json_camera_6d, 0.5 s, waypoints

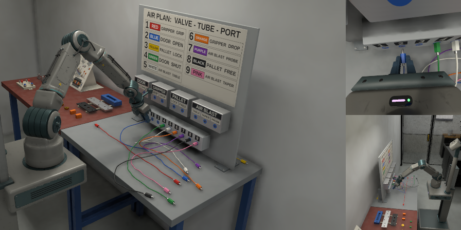R -142 24 1784, 29 68 67, 67 35 -65, 15. Base. Camera 1686, 8 -91 -40
{"arm": {"position": [-0.142, 0.024, 1.784], "rotation": [0.682, -0.638, 0.358, 0.671, 0.352, -0.652], "gripper": 0.015}, "base": [0.000, 0.000, 0.000]}

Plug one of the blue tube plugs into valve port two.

{"arm": {"position": [-0.133, 0.022, 1.792], "rotation": [0.681, -0.639, 0.358, 0.672, 0.352, -0.652], "gripper": 0.000}, "base": [0.000, 0.000, 0.000]}
